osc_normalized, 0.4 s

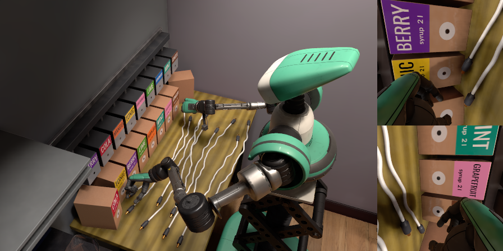R 550 -333 83, 24 -73 -64, 95 31 1, 16, tips 15 25 125, 15 68 126, 6 43 74, -10 40 66, -21 39 59. L 565 289 82, 17 71 -68, -97 23 0, 16, tips 15 -25 125, 15 -68 126, 6 -43 74, -10 -40 66, -22 -39 60. Base. Camera 45 981 1264, 27 -68 -68, -93 -36 0

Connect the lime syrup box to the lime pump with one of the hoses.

[-0.011, 0.020, -0.015, 0.045, 0.021, -0.087, 0.67, 0.000, 0.000, 0.000, 0.000, 0.000, 0.000, 0.000, 0.000, 0.000, 0.000, 0.000, 0.000, 0.000, 0.000, 0.000, 0.010, 0.016, -0.013, 0.018, -0.007, 0.000, 0.67, 0.000, 0.000, 0.000, 0.000, 0.000, 0.000, 0.000, 0.000, 0.000, 0.000, 0.000, 0.000, 0.000, 0.000, 0.000, 0.000, 0.000, 0.000]
